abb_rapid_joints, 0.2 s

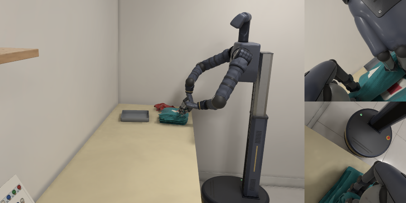R joints 61 27 -97 101 -122 76 81, 455 -83 102, 64 -2 -77, -77 2 -64, 4, tips 16 31 125, 22 50 126, 4 51 124, -12 47 122, -27 49 109. L joints 27 28 -90 102 -51 -79 103, 457 51 102, 64 -2 -77, -77 2 -64, 4, tips 10 -34 124, 21 -51 126, 5 -55 128, -12 -47 122, -27 -49 109. Torso joints 849. Base. Camera 326 2219 726, 16 -96 -24, -98 -17 3
T_ROB_R: MoveAbsJ [61.3,26.8,-96.7,100.5,-122.4,76.2,80.9], vmax, fine, tool0;
T_ROB_R: g_MoveTo 4.1;
T_ROB_R: Set_thumb [16.2,31.3,125.1];
T_ROB_R: Set_index [21.8,50.3,125.7];
T_ROB_R: Set_middle [4.2,50.6,124.5];
T_ROB_R: Set_ring [-12.0,47.1,121.9];
T_ROB_R: Set_little [-27.2,49.2,109.5];
T_ROB_L: MoveAbsJ [27.0,28.1,-90.4,101.8,-51.2,-78.6,102.7], vmax, fine, tool0;
T_ROB_L: g_MoveTo 4.0;
T_ROB_L: Set_thumb [9.7,-33.7,124.2];
T_ROB_L: Set_index [21.2,-50.7,125.7];
T_ROB_L: Set_middle [5.5,-54.8,128.0];
T_ROB_L: Set_ring [-12.1,-47.0,121.6];
T_ROB_L: Set_little [-27.3,-48.9,109.2];
Set_torso [848.9];
Set_base [0.0,0.0,0.0];

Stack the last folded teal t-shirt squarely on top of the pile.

T_ROB_R: MoveAbsJ [60.9,27.0,-96.9,100.8,-123.3,75.8,81.3], vmax, fine, tool0;
T_ROB_R: g_MoveTo 0.0;
T_ROB_R: Set_thumb [19.0,65.6,110.1];
T_ROB_R: Set_index [18.7,31.7,117.4];
T_ROB_R: Set_middle [4.4,45.0,120.7];
T_ROB_R: Set_ring [-12.2,43.9,120.1];
T_ROB_R: Set_little [-27.2,49.1,109.4];
T_ROB_L: MoveAbsJ [26.7,27.9,-90.6,101.3,-52.0,-78.8,103.0], vmax, fine, tool0;
T_ROB_L: g_MoveTo 0.3;
T_ROB_L: Set_thumb [17.9,-66.7,110.2];
T_ROB_L: Set_index [19.0,-31.4,117.5];
T_ROB_L: Set_middle [4.8,-41.6,120.6];
T_ROB_L: Set_little [-27.2,-48.9,109.2];
